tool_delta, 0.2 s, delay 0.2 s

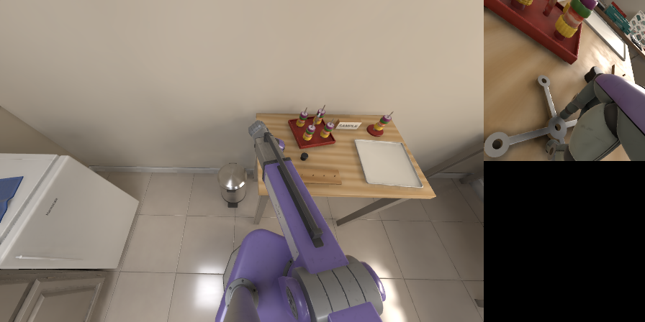R 182 796 544, 0 100 0, 100 0 -1, 16, tips 15 22 122, 15 71 123, 7 36 87, -8 32 78, -18 33 70. Base. Camera 810, 0 85 52, 100 0 0

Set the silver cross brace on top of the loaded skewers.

R500500501500500500487t501512497i501485497m500500499r500499498l500500500 B500500500
